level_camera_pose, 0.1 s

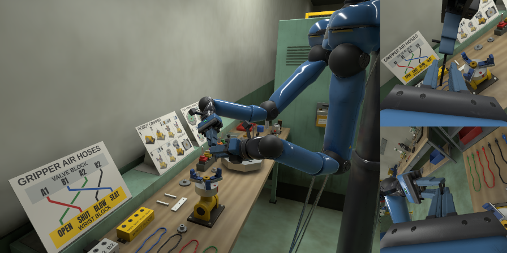R 79 354 931, 5 51 -86, -74 60 31, 4. L 89 372 891, -70 32 64, 67 61 42, 26. Base. Camera 1542, -1 29 96, 100 3 0
R520588483505551414426560531004 L522593473430532564567561542026 B500500500

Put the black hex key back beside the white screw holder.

R520588483505551414426560531000 L522593473430532564567561543000
